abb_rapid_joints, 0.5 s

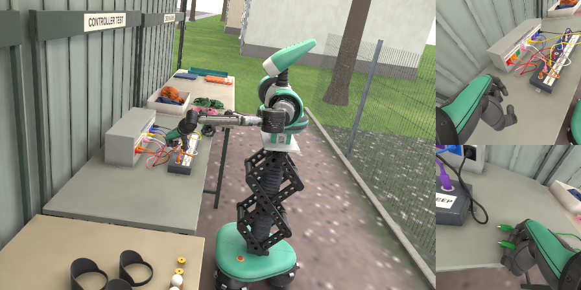R joints -20 23 22 114 32 -57 20, 392 -394 816, 12 24 -96, 91 -41 1, 2, tips 19 33 106, 19 58 107, 7 44 64, -10 41 57, -21 41 51. L joints 118 78 -122 81 132 -60 -35, 488 407 1037, -16 -27 -95, -86 51 0, 12, tips 18 -28 107, 18 -66 108, 6 -44 74, -10 -40 66, -21 -39 60. Torso joints 314. Base. Camera 332 1860 1646, -1 -93 -36, -99 -4 13
T_ROB_R: MoveAbsJ [-20.4,23.1,22.2,114.2,32.4,-57.3,19.8], vmax, fine, tool0;
T_ROB_R: g_MoveTo 2.3;
T_ROB_R: Set_thumb [18.6,33.4,106.2];
T_ROB_R: Set_index [18.6,58.0,106.8];
T_ROB_R: Set_middle [6.8,43.6,63.7];
T_ROB_R: Set_ring [-10.2,41.0,57.3];
T_ROB_R: Set_little [-21.4,40.6,51.4];
T_ROB_L: MoveAbsJ [118.2,78.2,-122.4,81.3,132.0,-60.3,-35.1], vmax, fine, tool0;
T_ROB_L: g_MoveTo 12.1;
T_ROB_L: Set_thumb [17.8,-27.9,106.9];
T_ROB_L: Set_index [17.7,-66.4,107.8];
T_ROB_L: Set_middle [5.9,-43.7,74.3];
T_ROB_L: Set_ring [-9.7,-40.1,66.0];
T_ROB_L: Set_little [-21.4,-38.9,59.8];
Set_torso [313.6];
Set_base [0.0,0.0,0.0];

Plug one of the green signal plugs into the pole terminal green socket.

T_ROB_R: MoveAbsJ [-16.1,27.4,22.7,119.1,32.6,-63.9,21.3], vmax, fine, tool0;
T_ROB_R: g_MoveTo 0.0;
T_ROB_R: Set_thumb [19.4,43.5,100.9];
T_ROB_R: Set_index [20.3,48.4,102.5];
T_ROB_R: Set_middle [6.8,44.6,62.9];
T_ROB_R: Set_ring [-10.0,42.3,56.0];
T_ROB_R: Set_little [-21.2,41.0,50.9];
T_ROB_L: MoveAbsJ [118.2,78.1,-122.4,81.2,132.0,-60.3,-35.1], vmax, fine, tool0;
T_ROB_L: g_MoveTo 12.0;
T_ROB_L: Set_thumb [17.7,-27.5,106.9];
T_ROB_L: Set_index [17.6,-66.3,107.8];
T_ROB_L: Set_middle [5.8,-43.6,74.2];
T_ROB_L: Set_ring [-9.7,-40.0,65.6];
T_ROB_L: Set_little [-21.2,-39.0,59.8];
Set_base [0.1,0.1,0.0];
